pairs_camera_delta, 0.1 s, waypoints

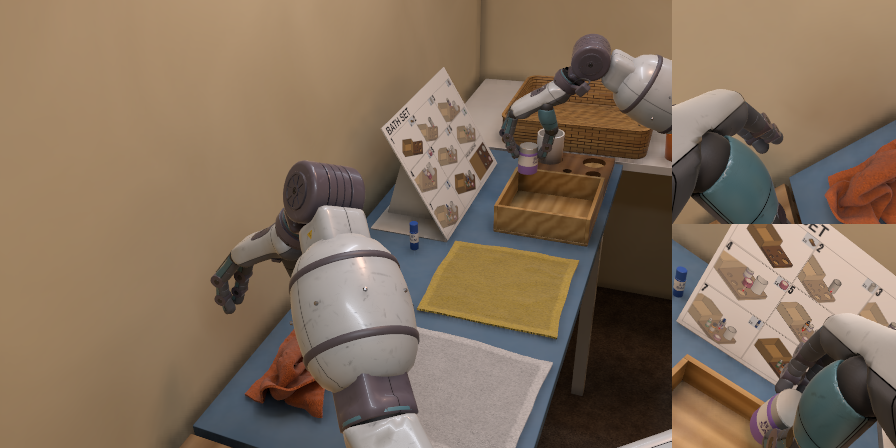R 449 -171 1691, 8 86 50, -92 -14 38, 38, tips 22 28 153, 30 86 154, 5 87 154. L -95 125 1108, 8 86 51, 91 14 -38, 119, tips 22 14 152, 30 -130 154, 6 -130 154. Camera 1693, -8 -86 -50

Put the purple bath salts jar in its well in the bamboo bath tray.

R: position x=+43 y=-40 z=+69 rotation rx=+0.4 ry=+0.0 rz=-0.2 grip=-14 thumb thumb_x=+0 thumb_y=+6 thumb_z=-1 index index_x=+0 index_y=-5 index_z=-1 middle middle_x=+0 middle_y=-1 middle_z=+0 | L: position x=+0 y=+0 z=+0
